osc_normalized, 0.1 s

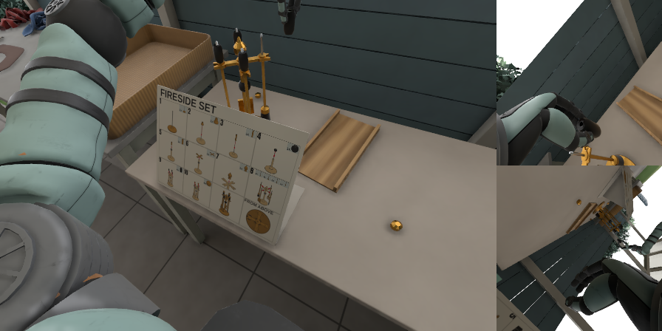R 461 -438 229, 97 -26 -2, 26 96 -5, 16, tips 13 25 105, 20 54 105, 6 53 105. L 660 279 394, 0 -1 -100, -100 9 0, 14, tips 13 -24 104, 18 -53 105, 4 -49 105. Base. Head 32 44. Camera 152 43 598, 48 38 -79, 52 -85 -9

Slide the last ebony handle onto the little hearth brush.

[0.000, 0.000, 0.000, 0.000, 0.000, 0.000, 0.61, 0.000, 0.000, 0.000, 0.000, 0.000, 0.000, 0.000, 0.000, 0.000, 0.050, 0.138, 0.000, 0.000, 0.000, 0.000, 0.99, 0.000, 0.000, 0.000, 0.000, 0.000, 0.000, 0.000, 0.000, 0.000, 0.000, 0.000, 0.000, 0.000, 0.000]
